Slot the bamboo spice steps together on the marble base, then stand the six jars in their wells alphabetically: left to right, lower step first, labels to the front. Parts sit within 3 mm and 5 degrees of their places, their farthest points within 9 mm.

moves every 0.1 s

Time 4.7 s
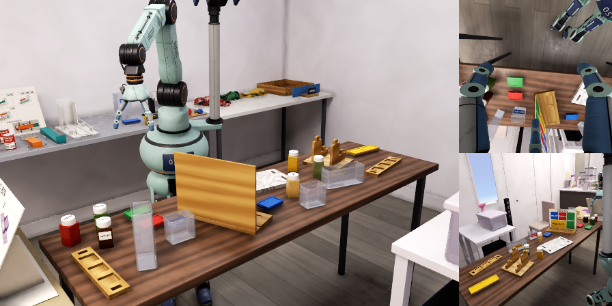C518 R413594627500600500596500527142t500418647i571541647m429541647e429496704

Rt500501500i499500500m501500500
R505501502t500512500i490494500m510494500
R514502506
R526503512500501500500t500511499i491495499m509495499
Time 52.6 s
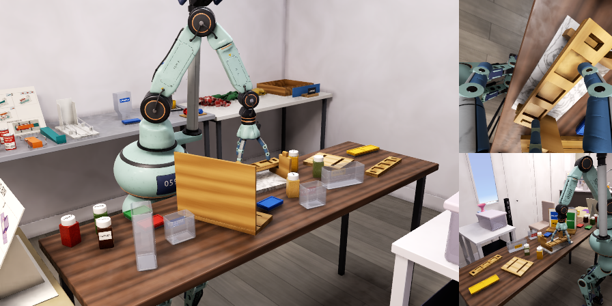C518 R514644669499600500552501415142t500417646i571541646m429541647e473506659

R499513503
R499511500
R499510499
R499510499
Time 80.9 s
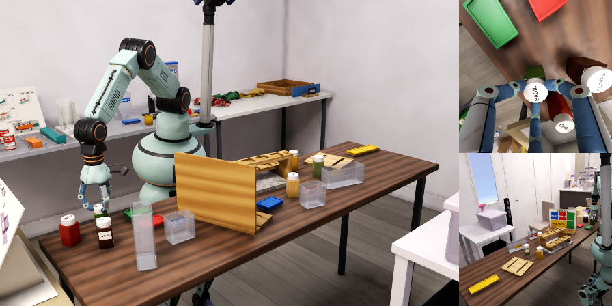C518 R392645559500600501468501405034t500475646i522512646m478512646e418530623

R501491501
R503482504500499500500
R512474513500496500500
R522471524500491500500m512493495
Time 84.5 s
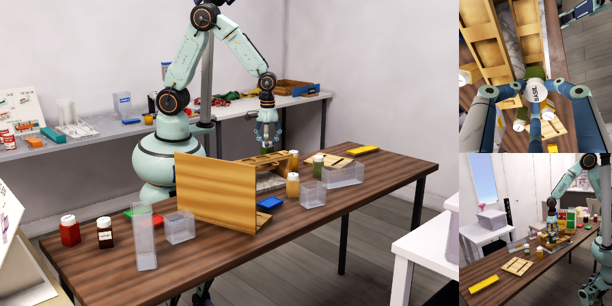C518 R534627670500600500515500599034t500475646i522512646m478512646e475502680

hold
hold
R499501500
R498503500
R497504500500500501500
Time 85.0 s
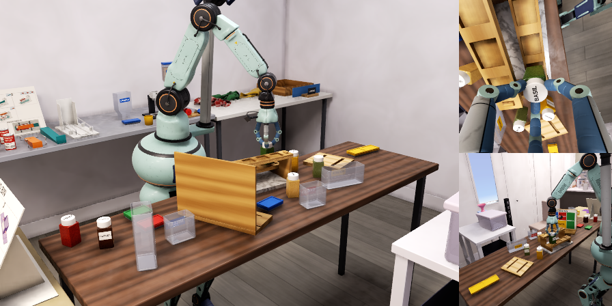C518 R534628670500600500515500599034t500475646i522512646m478512646e475502680

R497504500500499501500
R498505500
R499505499
R500505499
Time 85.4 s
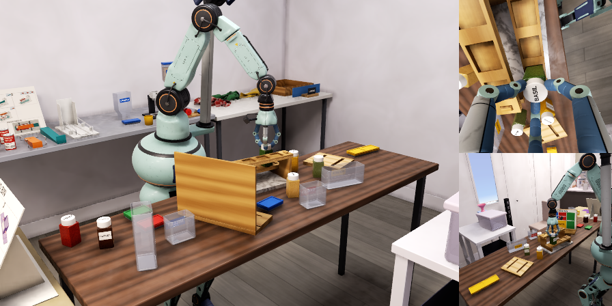C518 R533630669499600500514500599034t500475646i522512646m478512646e476502680

R500505500
R500504501
hold
R500501500
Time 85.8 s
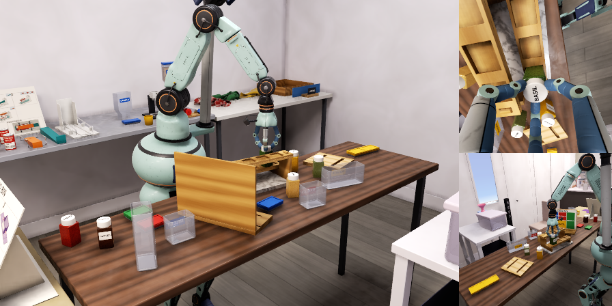C518 R533631669499600500514500599036t500474646i523513646m477513646e477503679

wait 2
Rt500507498i491495497m509495497
Rt500501500i499500500m501500500
Rt500498500i502501500m498501500
Rt500496500i503502500m497502500
R500501500t500495500i504502500m496502500
R500500500
Ri503502500
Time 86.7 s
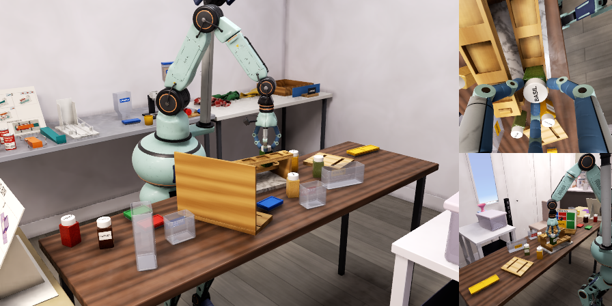C518 R533631669499600500514500599045t500469646i526515646m474515646e477503679

R500495500t500498500m498501500
R500486500
R496477498t500495500i504503500m495503500
R488470494500501500500
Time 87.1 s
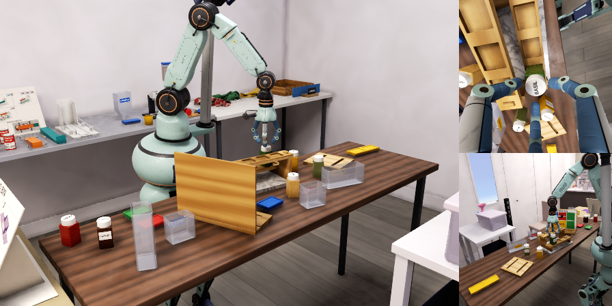C518 R531624669499600500514500599051t500466646i529517646m471517646e473501680

R476470487500504500500
R464476480500507500500
R456484476500510501500
R452490474500513501500
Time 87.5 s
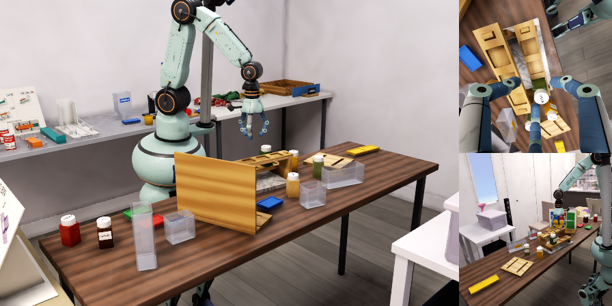C518 R515615660500600500526500596057t500464646i531518646m468518646e457495682

R451494474500515501500
R451496474500516501500
R451497473500517501500
R451498472499517501500
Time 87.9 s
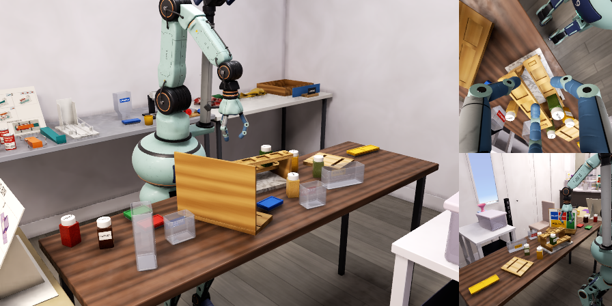C518 R495613648500600501549499587057t500464646i531518646m468518646e445492686

R452498471499516501500
R452498471499517501500
R452499471499517501500
R452498470500516501500
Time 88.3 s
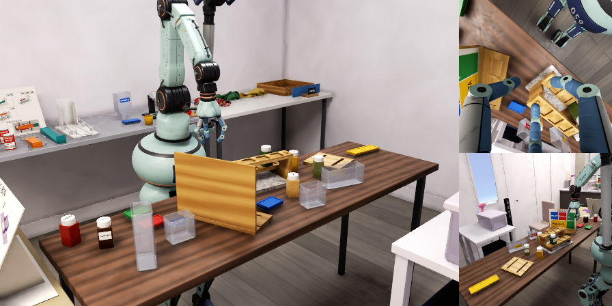C518 R474612635500600501569499573057t500464646i531518646m468518646e441492690

R453498468500516501500
R453498467499517501500
R454499467499517501500
R454499467499517502500
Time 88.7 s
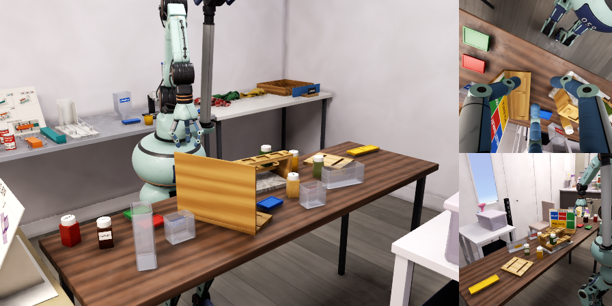C518 R455611621501600501585499553057t500464646i531518646m468518646e443492686

R455498466500516502500
R456498465500516501500
R455499464500517501500
R456499464499517501500
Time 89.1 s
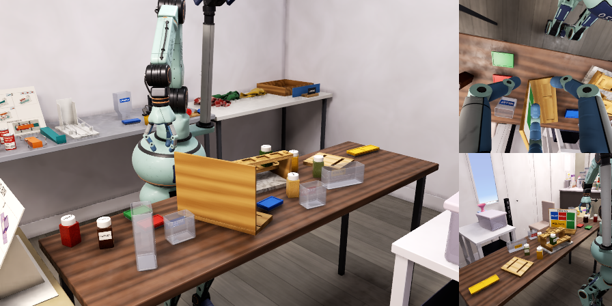C518 R436610605501600501595499531057t500464646i531518646m468518646e443494675

R457499464499517501500
R457498463499517501500
R458498462500516501500
R459499462500516501500
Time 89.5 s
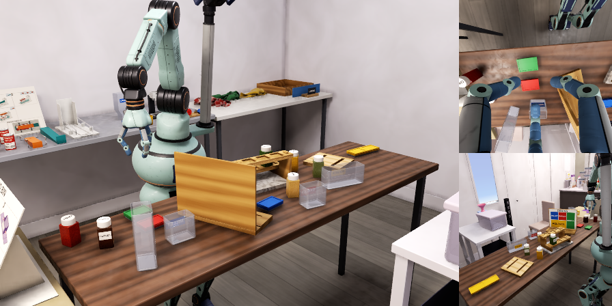C518 R418609589500600501600499507057t500464646i531518646m468518646e437499660

R460499462499517501500
R460499462499517500500
R460498461499516500500
R461498460500516501500
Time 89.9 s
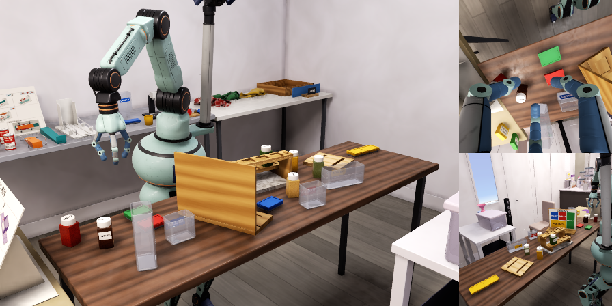C518 R401608571501600501598499482057t500464646i531518646m468518646e429507646

R462499460500516501500
R463501460499516500500
R464505461499516500500
R464511461499517500500
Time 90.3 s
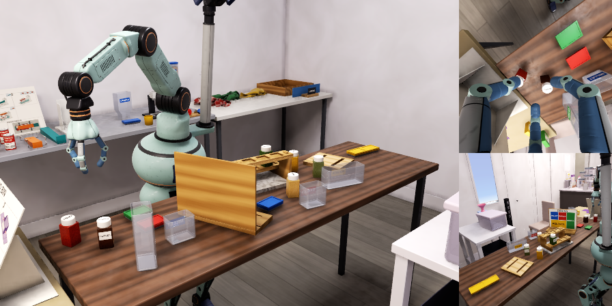C518 R386609554501600501591500458057t500464646i531518646m468518646e419520631

R466520463499516500500
R470531467499514501500
R478539475499511501500
R485545483499508500500
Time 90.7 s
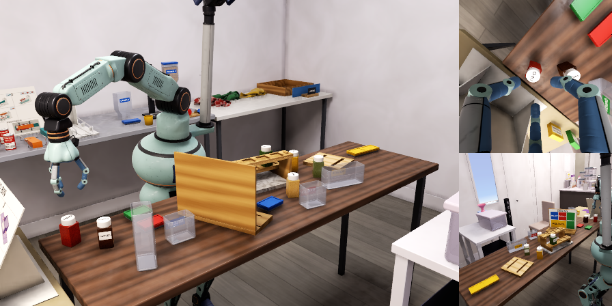C518 R374624541501600501581500441057t500464646i531518646m468518646e409541619

R492541490499504500500
R497530495
R499518499
R500507500
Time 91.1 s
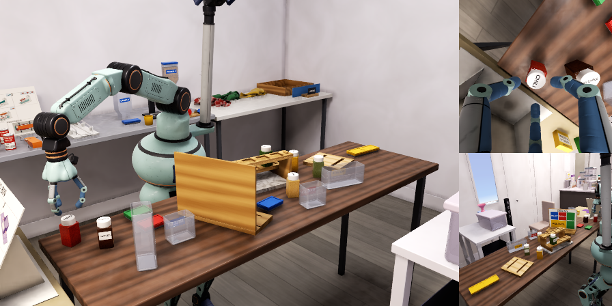C518 R373635539501600501579499439057t500464646i531518646m468518646e406550615

hold
hold
R501506500
R501513500t500504500i496498500m504498500
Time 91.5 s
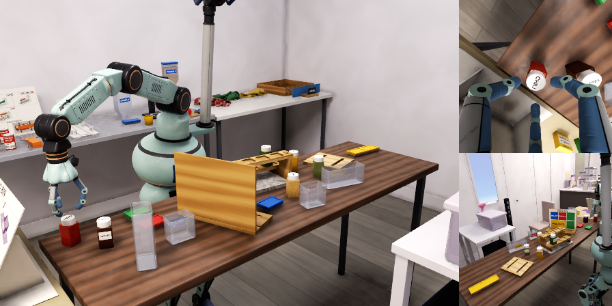C518 R373637539501600500580499439057t500464646i531518646m468518646e406550615

R501518500500499501500
R501519500t500504500
R501515500t500501500i498499500
R500511500t500506499i493495498m507496498
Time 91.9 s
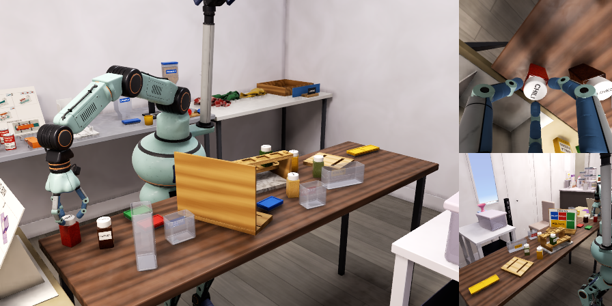C518 R373644539500600500580500440048t500468646i527516646m472516646e406553614

R500506500t500502500i498498500m502499500
Rt500506499i493496498m507496498
Rt500497501i503502502m497502502
Rt500503501i498499501m502499501
Rt500503501i502501501m498502501
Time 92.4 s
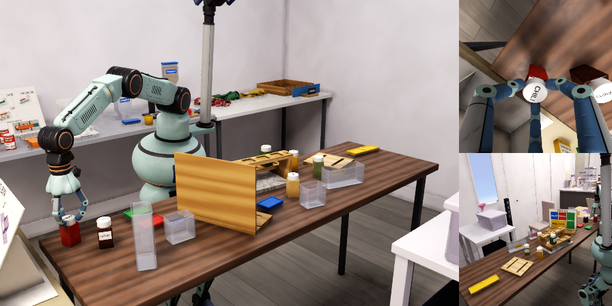C518 R374645539500600500580500440042t500471646i525514646m475514646e406554614

hold
Rt500505500i502501500m498501500
Rt500504499i495497499m505497499
Rt500508496i487493495m513492495
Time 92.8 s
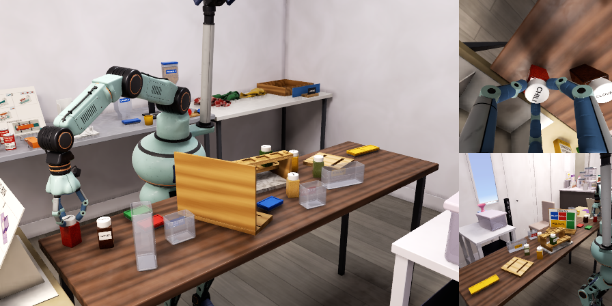C518 R373645539500600500580500440038t500476647i525514646m475515646e406554614

Rt500513493i480488491m520488491
Rt500514494i480489491
hold
Rt500513495
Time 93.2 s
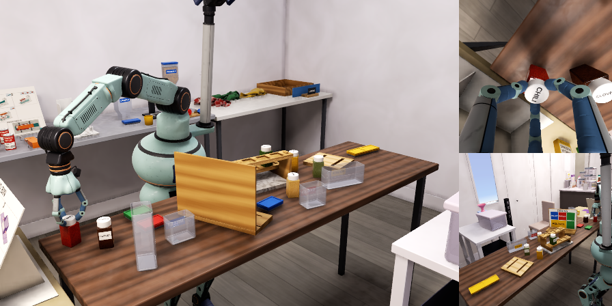C518 R373645539500600500580500440034t500478646i523512646m477513646e406554614

hold
hold
R500491501
R503482504
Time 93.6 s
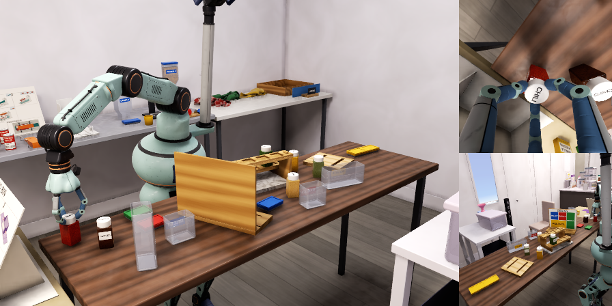C518 R374643539500600500580500440034t500478646i522512646m477513646e406553614

R511475513499501500500
R521473523
R528476532500502500500
R533481537501504500500
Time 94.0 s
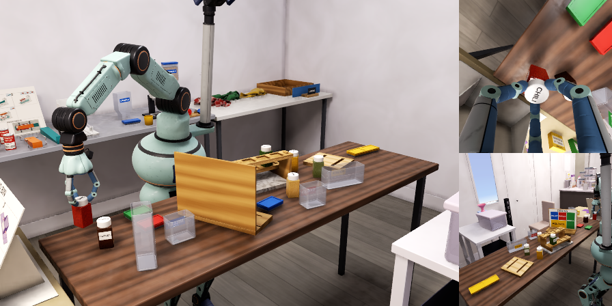C518 R383633550500600499578500438034t500478646i522512646m477512646e413535621

R535486539501505500500
R535490540501504500500
R535492540501504499500
R536493540501505499500
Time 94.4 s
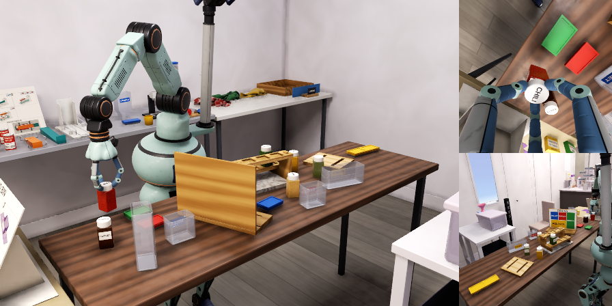C518 R398628568500600499574500433034t500478646i522512646m477512646e423517633

R537494540501505500500
R537494538501505500500
R537493538500505499500
R538493537500505499500i482489491m519491492
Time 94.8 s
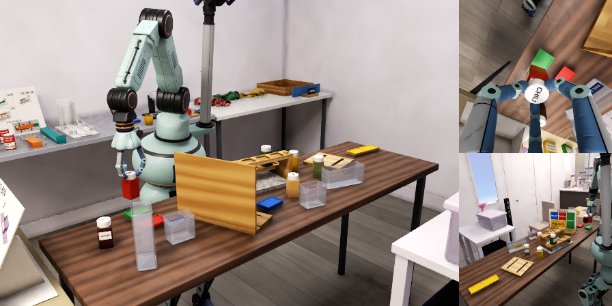C518 R414626586500600499568499427034t500478646i522512646m477512646e432506646

R539494537501505499500
R539494536501505499500
R540493535501505500500
R541493534501504500500
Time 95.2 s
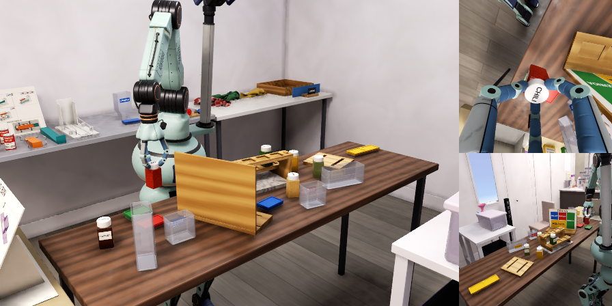C518 R430623602499600499563500422034t500478646i523512646m477513646e440499661

R542494533501504499500
R542494533501505499500
R543493532500505499500
R544493531500505499500
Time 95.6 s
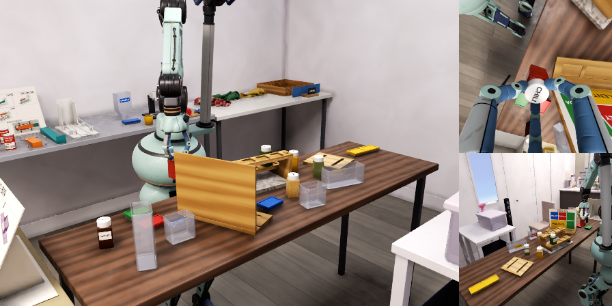C518 R448620617499600499557499418034t500478646i523512646m477513646e444494675

R545493530501505499500
R545494529501505499500
R546494529501504499500
R547493529501505499500
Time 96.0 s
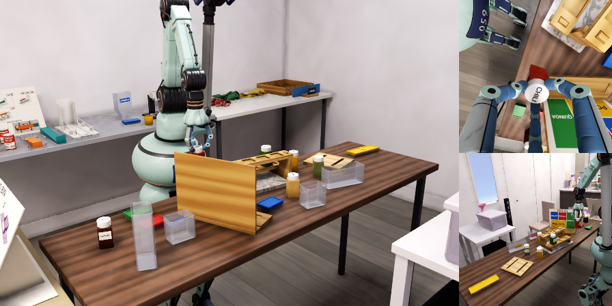C518 R467618631499600499551500414034t500478646i523512646m477513646e444492685

R547493528500505499500
R548493527500505499500
R548493526501505498500
R549494525501504498500
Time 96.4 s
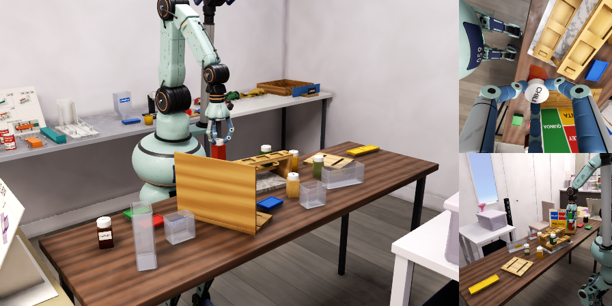C518 R487615643500600499544499410034t500478646i523512646m477513646e443492688

R549495525501504499500
R550497525501505499500
R549502525501505499500
R548508524501504499500
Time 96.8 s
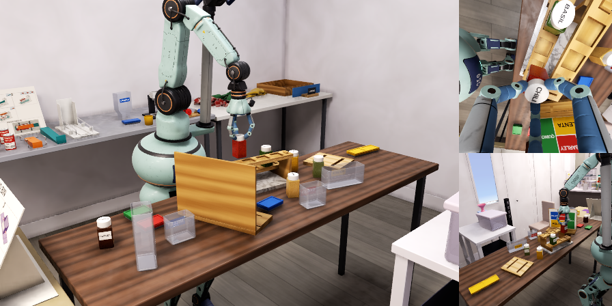C518 R507615655499600499538499408034t500478646i523512646m477513646e449493684

R542519521501503499500t500512495i481490491m518490492
R533528517
R521527509
R509521503
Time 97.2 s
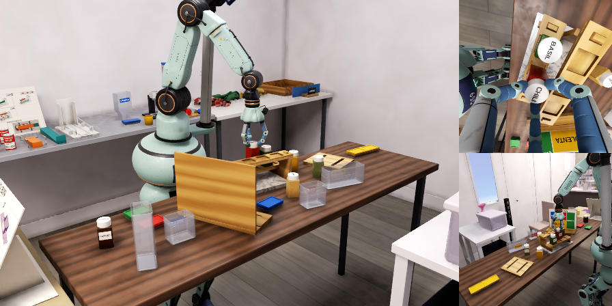C518 R519625661500600500536500407034t500477646i523512646m477512646e463497680

R503512501
hold
hold
hold
R500501500
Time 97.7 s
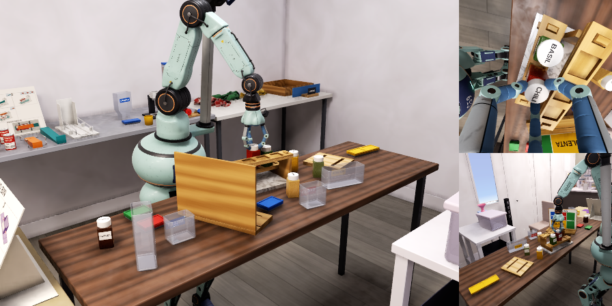C518 R519627661500600500536500407034t500477646i523512646m477512646e466498679

R499503500499500500500
R499504500499499500500
R499505501
R499505501
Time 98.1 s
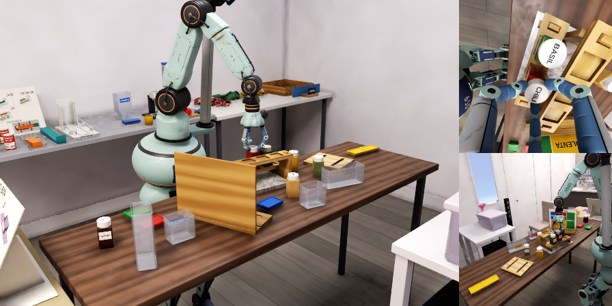C518 R518629662500600499537499407034t500477646i523512646m477512646e467499679

R500505500
R500504500
R500504500
R500504500
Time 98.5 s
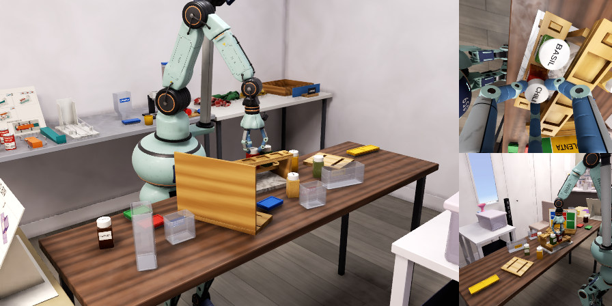C518 R518631662500600499537499407034t500477646i523512646m477512646e468499678

hold
hold
R500500500m518489491
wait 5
Rt500507498i489494496m510494496
Rt500501500i499499500m501499500
Rt500498500i502501500m498501500
Rt500496500i503502500m497502500
Rt500492500i505503500m495503500
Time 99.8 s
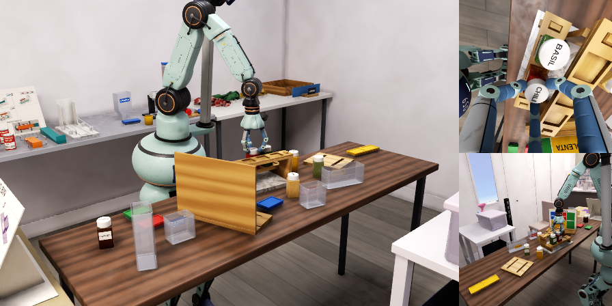C518 R518631662500600499537499407038t500475646i525513646m475513646e468499678

Rt500492500i505504500m495504500
Ri503503500m498502500
hold
hold
R500500499
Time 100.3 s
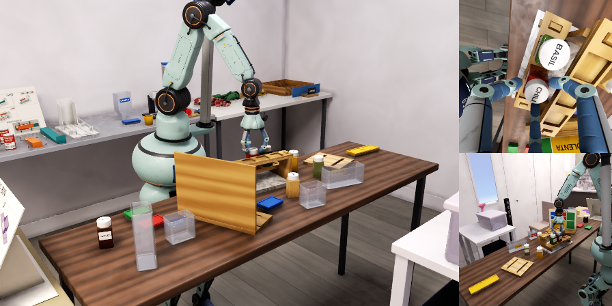C518 R518631661500600499537499407050t500467646i529517646m471516646e468499678

hold
R500500500
hold
R500496500
R500487500
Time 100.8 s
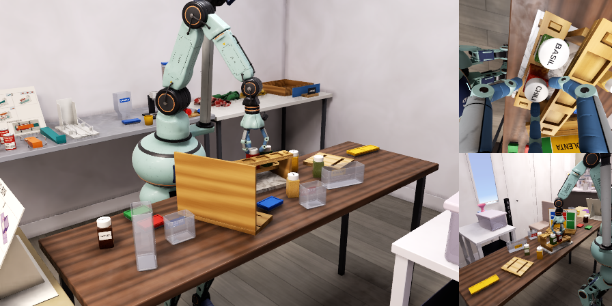C518 R518630661500600499537499407050t500467646i529517646m471516646e468499678

R495480498t500497500i503502500m497502500
R485479494
R473482489500502500500t500497500
R459487483500505500500
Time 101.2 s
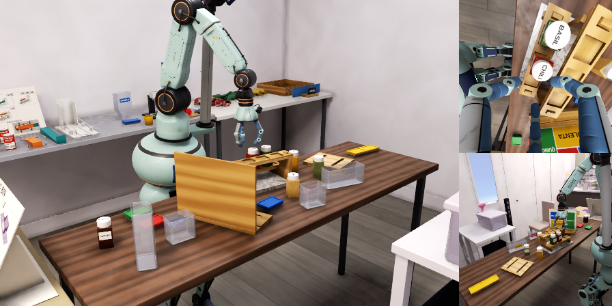C518 R510622658501600499535499406056t500464646i532518646m469518646e458495681

R451492480500508500500
R449495479500510501500
R448496479499512501500
R448497478499513501500
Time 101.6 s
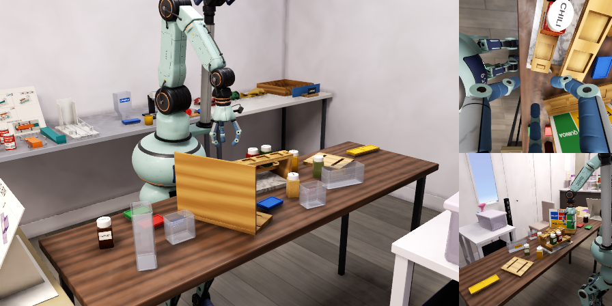C518 R488620648501600499520499402057t500464646i532518646m468518646e445492686

R448498477500513501500
R449498475500512501500
R450498473500512501500
R451498471500513501500
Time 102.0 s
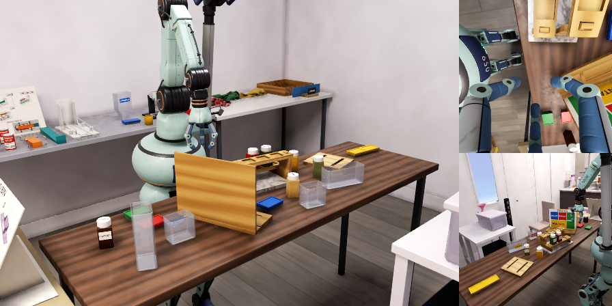C518 R466619637502600500501500400057t500464646i532518646m468518646e442492690

R451498469499513502500
R453498467499513502500
R455498464500513501500
R457498462500513501500
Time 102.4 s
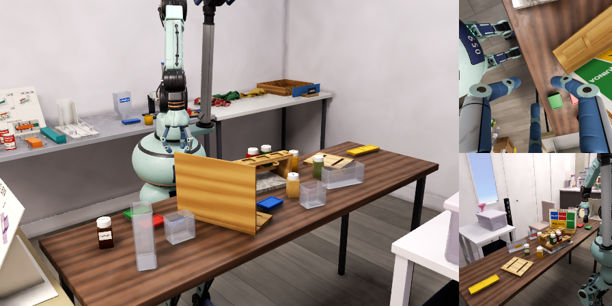C518 R447617622501600500482500402057t500464646i532518646m468518646e444492684

R458498460500513502500
R460498458499512502500
R463498456499512501500
R465498455500513501500
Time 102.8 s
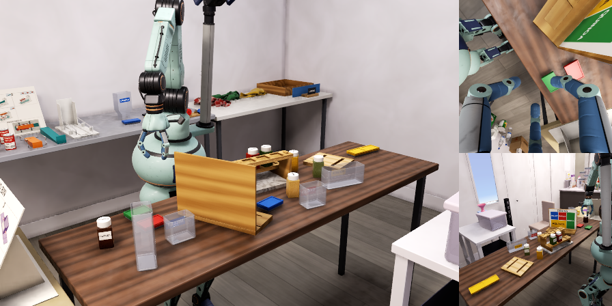C518 R431616603501600500464500407057t500464646i532518646m468518646e442496670

R467498453500513501500
R469498452499513501500
R471498451499513501500
R474498450500512500500
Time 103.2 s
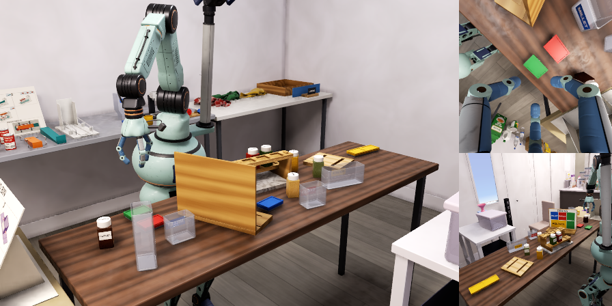C518 R419615582500600500447500415057t500464646i532518646m468518646e436502653

R477498450500512500500
R478499448499513501500
R480500448499513501500
R480503448499512500500
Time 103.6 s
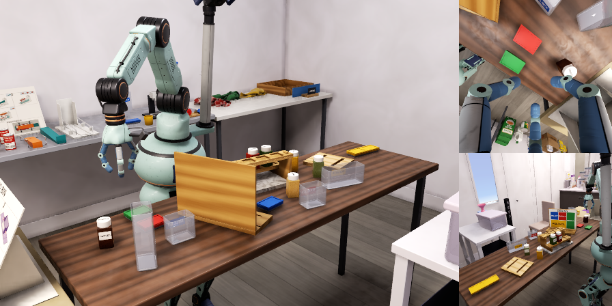C518 R410615559500600501432500427057t500464646i532518646m468518646e430513637

R481509449499512500500
R482518452499512500500
R484528458499510501500
R488538468499507501500
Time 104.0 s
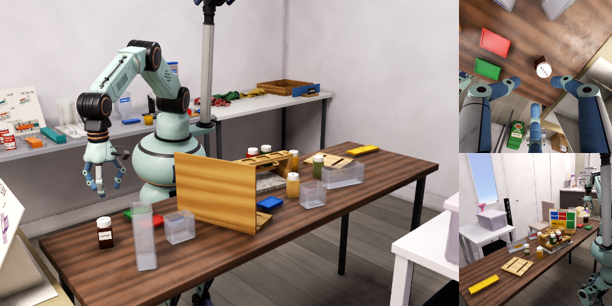C518 R403624539500600501421500439057t500464646i532518646m468518646e424532620

R493539479499504500500
R497531490
R499520497
R500508500
